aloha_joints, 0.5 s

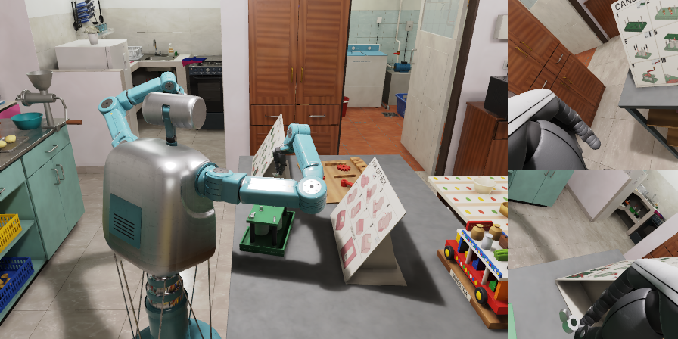R joints 93 70 -57 118 109 -76 -13, 440 -236 188, 2 3 -100, 45 89 4, 0, tips 15 38 124, 17 52 125, 6 45 64. L joints 148 67 -104 109 92 -84 41, 499 327 283, 0 0 -100, -100 1 0, 15, tips 15 -25 124, 15 -68 125, 6 -44 74. Torso joints 226. Base. Camera -773 -1082 854, 71 57 -41, 63 -78 -1
[2.583, 1.161, -1.811, 1.900, 1.607, -1.462, 0.716, 0.16, 0.015, -0.025, 0.124, 0.015, -0.068, 0.125, 0.006, -0.044, 0.074, 1.632, 1.224, -0.988, 2.067, 1.902, -1.323, -0.221, 0.00, 0.015, 0.038, 0.124, 0.017, 0.052, 0.125, 0.006, 0.045, 0.064, 0.226, 0.000, 0.000, 0.000]

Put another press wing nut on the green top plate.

[2.583, 1.161, -1.811, 1.901, 1.606, -1.462, 0.717, 0.16, 0.014, -0.025, 0.124, 0.015, -0.068, 0.125, 0.006, -0.044, 0.075, 1.597, 1.274, -0.985, 2.158, 2.143, -1.360, -0.539, 0.00, 0.017, 0.048, 0.121, 0.018, 0.042, 0.122, 0.006, 0.045, 0.064, 0.226, 0.000, 0.000, 0.000]
